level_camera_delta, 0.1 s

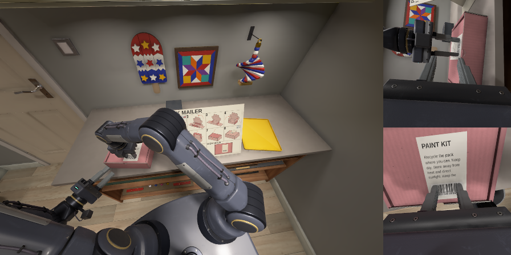R -323 618 321, 0 100 6, 100 0 -1, 35. L -376 577 217, 48 13 87, 0 99 -15, 40. Base. Head -18 50. Camera 701, 0 77 64, 100 0 0

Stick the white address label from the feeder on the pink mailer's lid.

R502484500500500500501 L500500500500500500500 B500500500 E500500
